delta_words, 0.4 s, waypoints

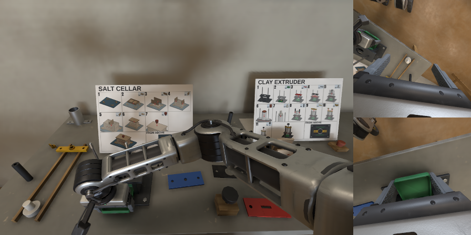R -190 507 220, -1 99 12, -100 -1 -2, 87. L -411 254 104, 0 100 0, -92 0 -40, 110. Base. Head -24 36. Camera 533, 0 58 81, 100 0 0

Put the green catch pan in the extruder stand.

R left 1 down 3 away 30 tipaway 0 close 10 B500500500
